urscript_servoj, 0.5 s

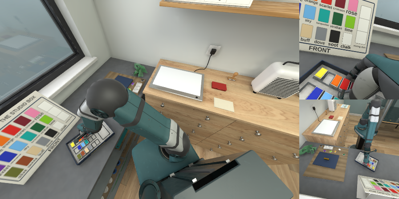R joints -56 35 119 -18 40, 353 486 27, -19 40 -89, 91 42 0, 16, tips 15 24 124, 15 67 126, 7 43 68. Torso joints 568. Base. Camera 8 146 710, 54 -22 -81, -37 -93 0
servoj([-0.9690, 0.6087, 2.0752, -0.3151, 0.6934])
rq_move(212)
set_thumb([0.015, 0.024, 0.124])
set_index([0.015, 0.067, 0.126])
set_middle([0.007, 0.043, 0.068])
set_torso([0.568])
set_base([0.000, 0.000, 0.0000])

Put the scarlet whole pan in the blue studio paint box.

servoj([-0.9689, 0.6085, 2.0766, -0.3160, 0.6934])
rq_move(201)
set_thumb([0.015, 0.022, 0.124])
set_index([0.015, 0.071, 0.126])
set_middle([0.006, 0.043, 0.068])
